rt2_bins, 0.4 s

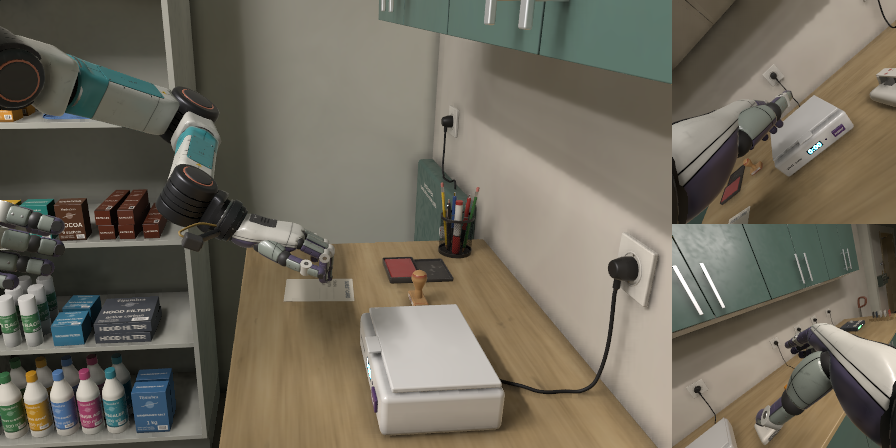R 462 37 402, 39 83 -39, 91 -30 27, 93, tips 15 -10 122, 21 103 119, 4 105 123, -13 105 119, -28 101 98. L 402 421 176, 27 22 -94, -72 -60 -35, 0, tips 64 -96 80, 23 -88 109, 5 -92 116, -13 -87 111, -33 -76 96. Camera 971 -171 592, -60 72 -35, 76 64 0

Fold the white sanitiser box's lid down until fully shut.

0 128 128 128 128 128 128 0 128 128 128 128 128 128 128 128 128 128 128 128 128 128 128 124 126 129 128 128 128 255 128 128 128 128 128 128 128 128 128 128 128 128 128 128 128
